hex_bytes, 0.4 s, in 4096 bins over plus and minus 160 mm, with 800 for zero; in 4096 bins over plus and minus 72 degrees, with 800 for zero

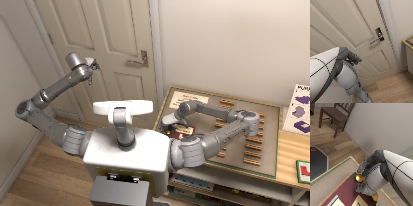R -8 1430 929, 0 100 0, -100 0 2, 29, tips 15 28 134, 26 74 136, 7 74 135, -11 43 67. L -412 1126 1128, 0 100 0, -15 0 -99, 104, tips 9 10 133, 25 -112 135, 7 -113 135, -11 -113 131. Base. Camera 1523, -5 78 63, 100 6 0

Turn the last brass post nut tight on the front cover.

7FE8147F57FF7FF3E7B6F8008008008008008008008008008017FE823800800800800800800000800800800800800800800800800800800800800800800
